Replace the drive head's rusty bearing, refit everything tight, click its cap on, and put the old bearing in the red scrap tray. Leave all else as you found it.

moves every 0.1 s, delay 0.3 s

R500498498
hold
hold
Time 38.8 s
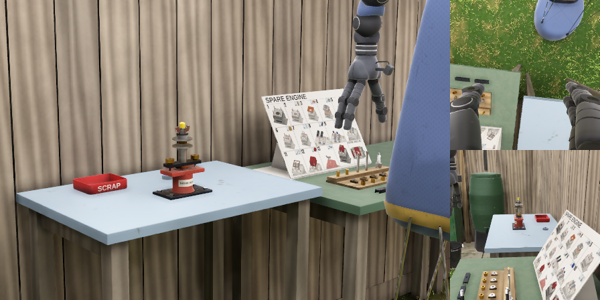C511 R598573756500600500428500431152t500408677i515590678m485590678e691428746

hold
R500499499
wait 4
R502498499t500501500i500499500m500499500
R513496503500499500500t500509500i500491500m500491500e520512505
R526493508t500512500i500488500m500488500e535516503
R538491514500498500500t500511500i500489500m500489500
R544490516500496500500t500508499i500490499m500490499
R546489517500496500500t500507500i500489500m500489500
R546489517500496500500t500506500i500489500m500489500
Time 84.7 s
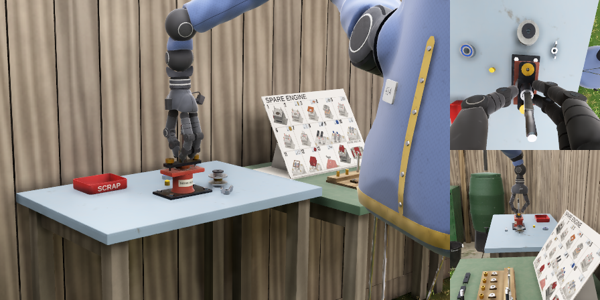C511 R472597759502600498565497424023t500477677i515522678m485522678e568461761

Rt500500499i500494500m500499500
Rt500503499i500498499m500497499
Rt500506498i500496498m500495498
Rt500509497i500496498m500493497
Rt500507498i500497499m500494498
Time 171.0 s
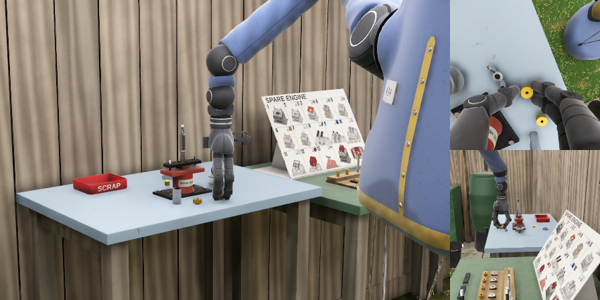C511 R499622743500600496518496402021t500478677i515519678m485523678e580464763

R501497499
R501486500
R500474502500498500500
R497462508500495500500
R493457514500492500500t500496500i500504500m500504500e510484493
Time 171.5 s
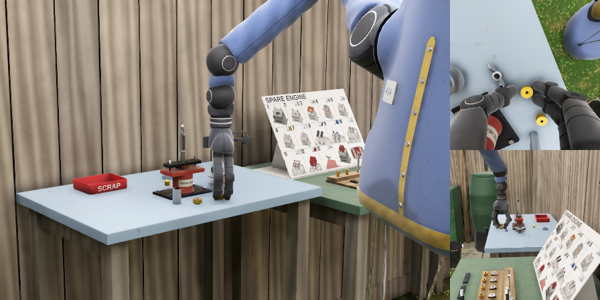C511 R499622743500600496518496402028t500474677i515524678m485525678e581464763

R486459521501488500500t500491500i500509500m500509500e502488494
R479464524501484500500e494492496
R473468524500482500500
R469471519500482500500
R465475513501483500500
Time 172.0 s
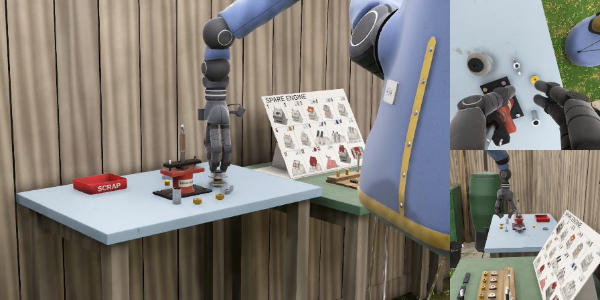C511 R494602751500600497533497406039t500469677i515530678m485530678e586455759

R465481508501485500500
R472496503501488500500
R480512499501492500500
R490525498501496501500
R496529499
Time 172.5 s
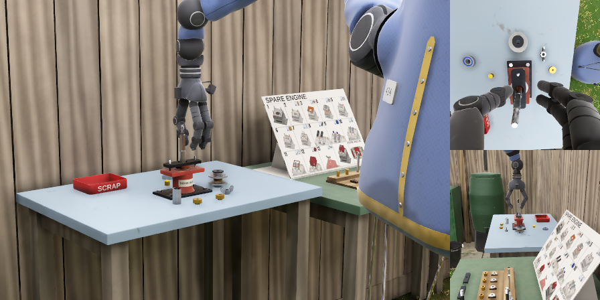C511 R477589759501600497560497420046t500465677i515533678m485534678e576453758

R501523499
R501513498
R502505499
R502501499
R501499499500499500500
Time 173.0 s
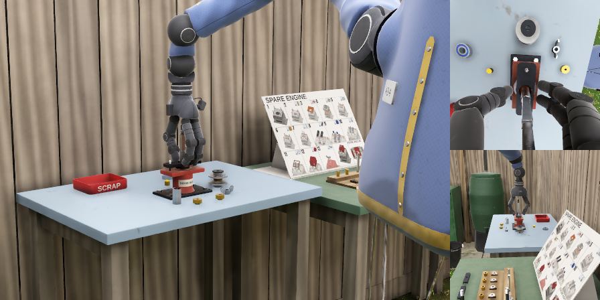C511 R472602759501600498564498423046t500465677i515533678m485534678e568461761

hold
R501499499500500500500
hold
hold
hold
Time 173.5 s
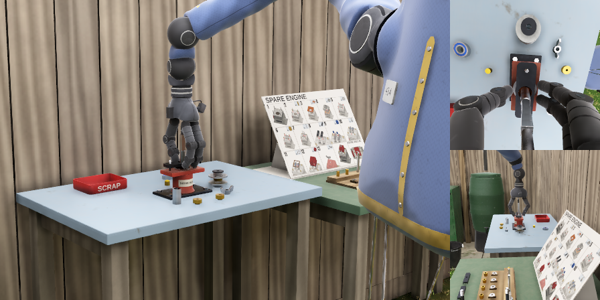C511 R472603759501600498565498424046t500465677i515533678m485534678e567462761

Rt500506500i500494500m500495500
hold
Ri500494500
Rt500506500i500494500m500496500
Rt500501500i500494500m500496501
Ri500499499m500496500
Rt500502499i500498499m500499500
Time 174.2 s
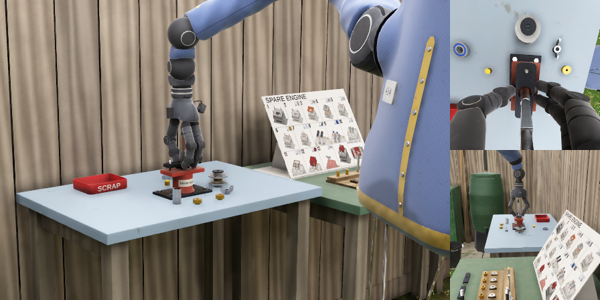C511 R472603759501600498565498424036t500470677i515528678m485529678e567462761

Rt500511497i500493498m500496498
Rt500518494i500487496m500491496
Rt500522492i500483495m500486495
hold
hold
hold
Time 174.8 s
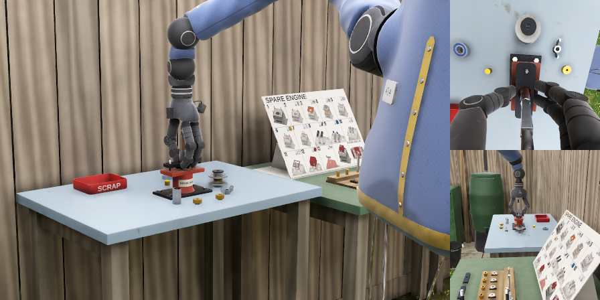C511 R472603759501600498565498424031t500473677i515526678m485526677e567462761

R501488499
R501478499
R501468499
R501463499
R501461500
R501461500
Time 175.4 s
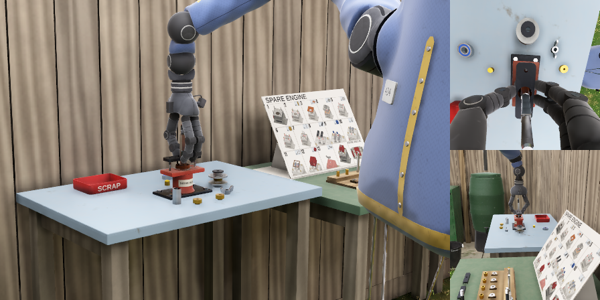C511 R472598759501600498565498424030t500473676i515525678m485526677e569460760

R501461500
R501461500
R501460498
R503460497
R508471492
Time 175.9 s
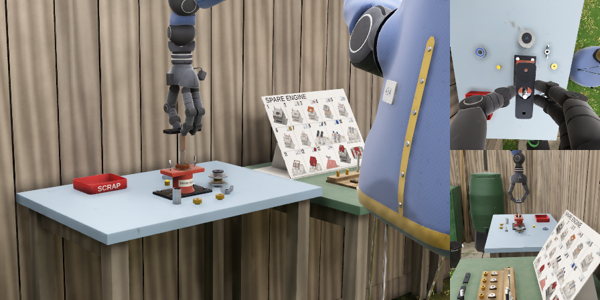C511 R472578759501600498565498424030t500473676i515525678m485526677e574450756

R513488486
R517509480
R521525477
R522535476
R520538476500501500500
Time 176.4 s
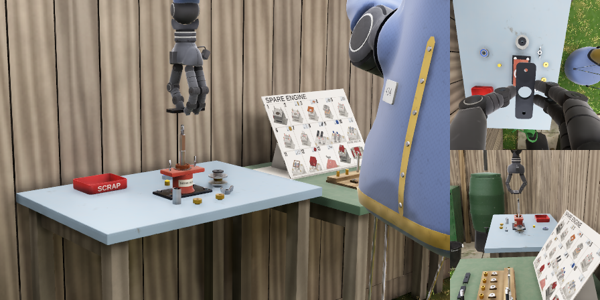C511 R476565755501600499565498424030t500473676i515525678m485526677e579442752

R519541477
R518543479
R517544482
R514544484
R511545488
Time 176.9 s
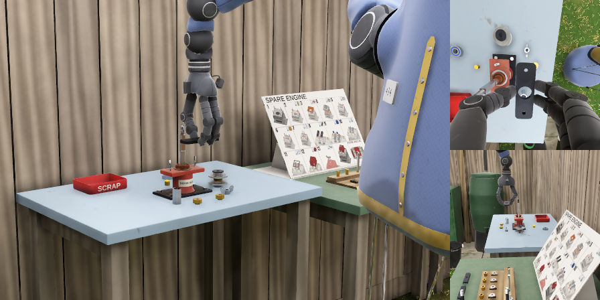C511 R486587743501600499564498423030t500473676i515525678m485526677e582449756

R507546491
R504539496
R502532498
R502520499
R501510499
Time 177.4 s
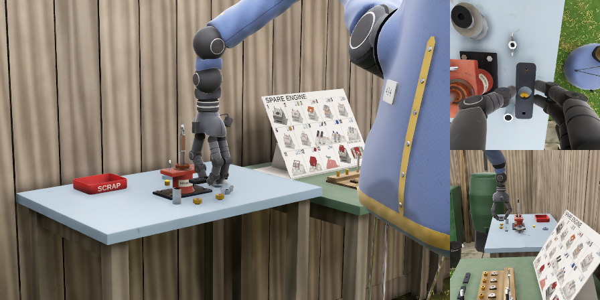C511 R491612736501600498564498423030t500473676i515525678m485526677e576461762

R502503499
hold
hold
hold
Rt500515495i500487496m500490497
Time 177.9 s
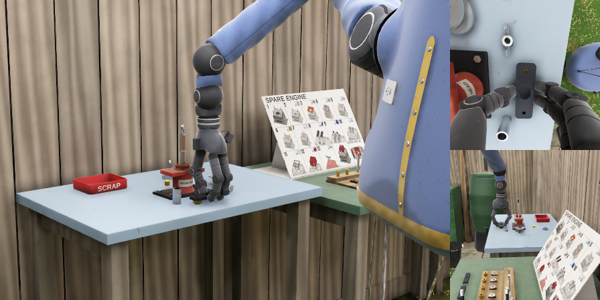C511 R492621736501600499564498423030t500473676i515525678m485526677e572467764

Rt500505499i500496499m500496499
Rt500499500i500501500m500501500
Rt500498500i500502500m500502500
Rt500497500i500503500m500503500
Rt500496500i500504500m500504500
Rt500495500i500506500m500505500
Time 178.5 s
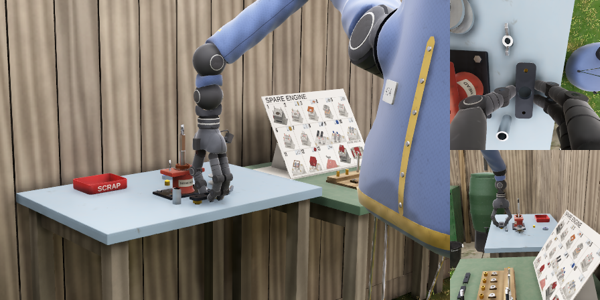C511 R491621736501600499564498423033t500471677i515527678m485527678e572467764

hold
hold
hold
R501497499
R501487499
R501473500
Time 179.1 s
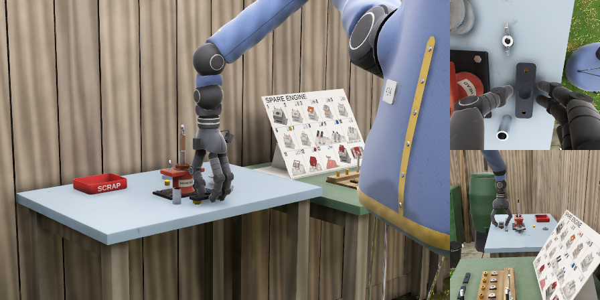C511 R492621736501600499564498423046t500465677i515534679m485533678e572467764

R501460499
R501454499
R501462499
R501474499
R500486500
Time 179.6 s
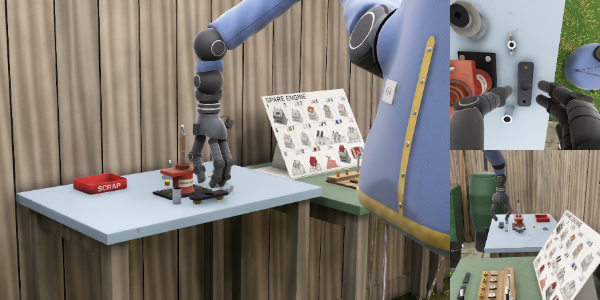C511 R491609736501600499564499423046t500465677i515534679m485533678e576461761

R500493500
hold
R501497499
hold
hold
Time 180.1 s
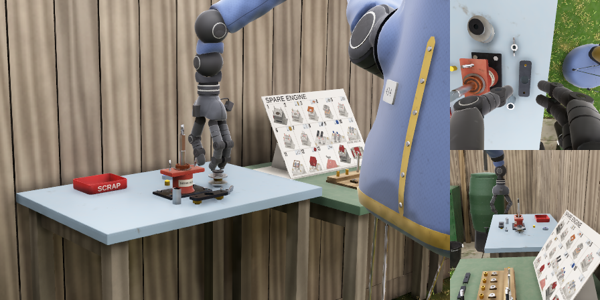C511 R491599736501600499564498423046t500465677i515534679m485533678e581454759

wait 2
Rt500492503i500508502m500508503
Rt500473505i500526504m500525505
Rt500454503i500542503m500545503
Rt500456498i500543498m500546498
Rt500467495i500531496
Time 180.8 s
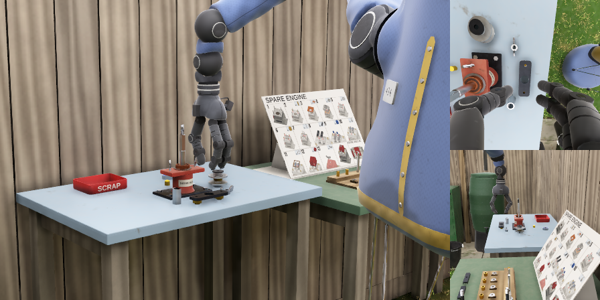C511 R491598736501600499564498423048t500464677i515535679m485535678e581454759

Rt500484495i500519495m500517495
Rm500507498
Ri500504499m500504499
Rt500503500i500496500m500496500
R502498503t500512500i500488500m500488500
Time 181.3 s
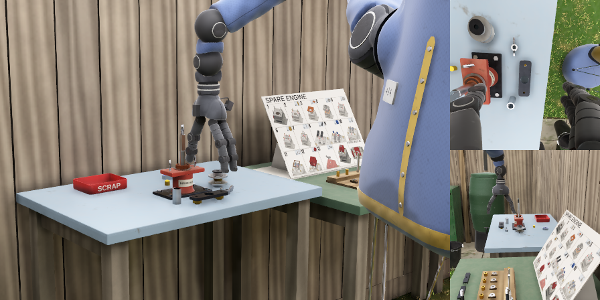C511 R491598736501600499564498423152t500410678i515586679m485587679e581454759

R503498506499500501500t500512500i500488500
R504497510t500510499i500489499m500490499
R503496513499500501500t500507499i500489499m500489499e509501501
R502496515499500502500t500506500i500489500m500489500
R501497517498500503500t500506500i500488500m500488500
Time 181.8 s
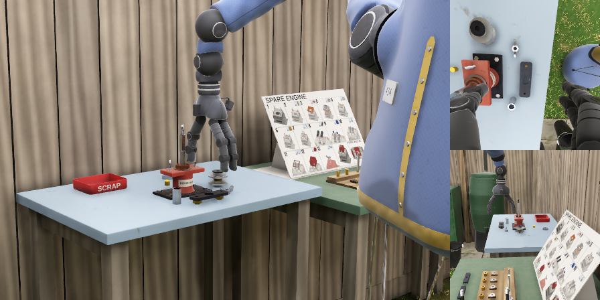C511 R492598738501600498564498423138t500419677i515579678m485579679e582453758

R499496518498500503500t500507500i500487500m500487500
R497496518498500504500t500507500i500488500m500488500
R495496518498500504500t500508500i500488500m500488500
R492496517497500504500t500508500i500488499m500488500
R490498516497500504500t500509500i500488495m500488496
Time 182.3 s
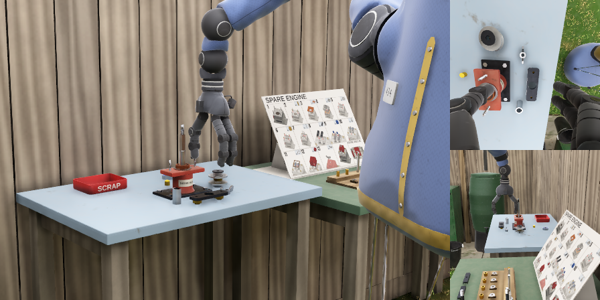C511 R492597746497600495564498423111t500429677i515562678m485563678e587452758

R487499513497500505500t500510500i500488490m500488491
R486500511497500505500t500510500i500486484m500487484
R484501510497500505500t500510500i500488487m500488486
R484503507497500504500t500511494i500491492m500490491
R483504505498500504500t500512489i500498498m500497497
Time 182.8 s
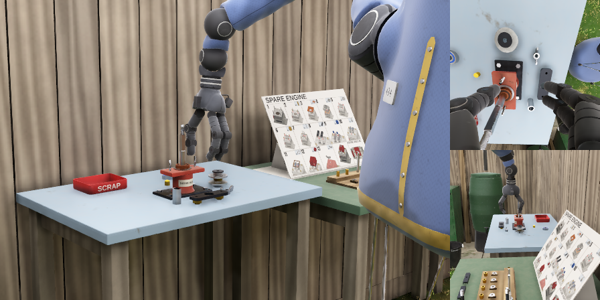C511 R487597755490599489564498423079t500442677i515543673m485544674e591454759

R484507502498500503500t500512484i500497499m500497499
R485508501498500503500t500513487
R488510500499500503500t500509494i500499500m500499500
R491510499499500502500t500500504i500497499m500496499
R494509499t500494504i500499500m500499500
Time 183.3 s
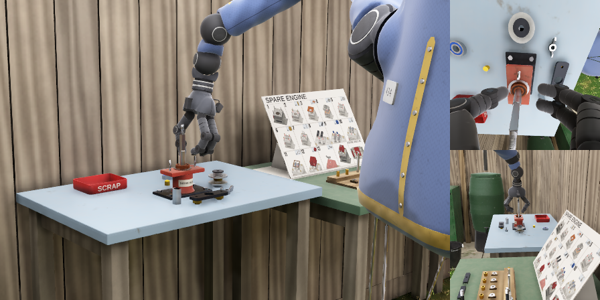C511 R477599759483597484565499424048t500460667i515531660m485531660e588460761

R497508499500500501500t500500498
R499507499t500503495i500501500
R501504499
R502503499t500503498
R501502499
